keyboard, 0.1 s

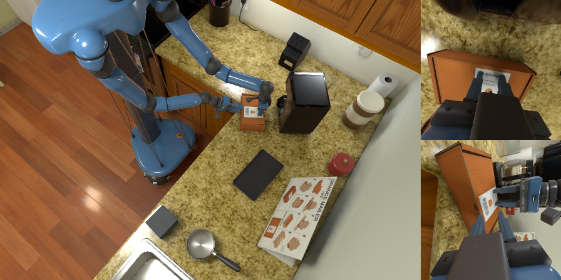R 198 1355 877, 92 39 -7, 38 -92 -3, 33. L 324 1376 878, 2 100 0, -7 0 -100, 36. Base. Camera 1458, 2 90 44, 100 -2 0

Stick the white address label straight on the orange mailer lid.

R> a16 r6 s9 j3 z19 L> a11 r5 w1 l1
